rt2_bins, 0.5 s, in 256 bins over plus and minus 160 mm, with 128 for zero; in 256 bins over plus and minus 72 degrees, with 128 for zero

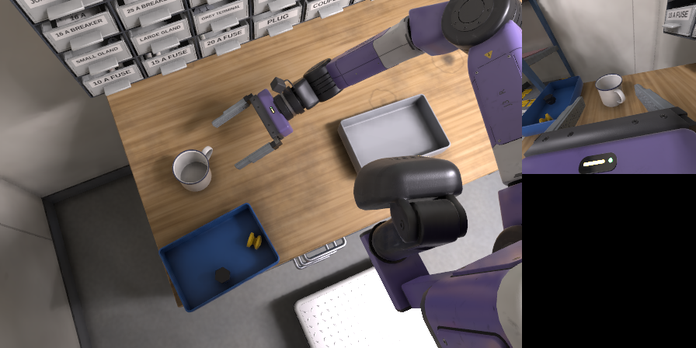R 785 296 108, -8 94 -34, 100 9 0, 110. Camera 423 368 988, 28 -12 -95, -39 -92 0

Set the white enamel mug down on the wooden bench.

0 129 127 128 128 128 128 1
